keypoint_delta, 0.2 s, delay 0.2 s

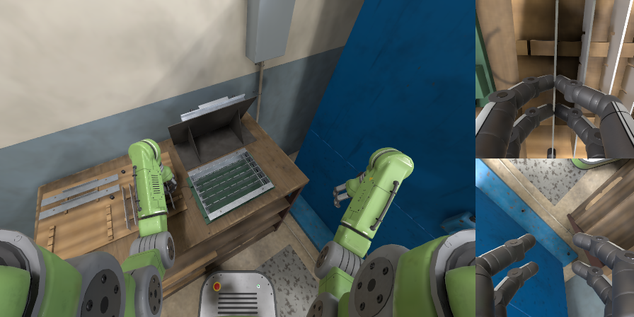R 419 661 287, 0 100 0, -97 0 22, 40, tips 18 -28 146, 18 28 147, -18 28 147, -18 -28 147. L -304 727 379, 0 100 0, -90 0 -44, 0, tips 18 5 145, 18 -6 146, -18 -6 145, -18 5 146. Base. Head 0 53. Camera 768, 0 80 60, 100 -1 0

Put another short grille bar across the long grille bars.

R500500500504500499495500501t500500500i500500500m500500500r500500500 L502469500t500472480i500541468m500539470r500460468 B500500500
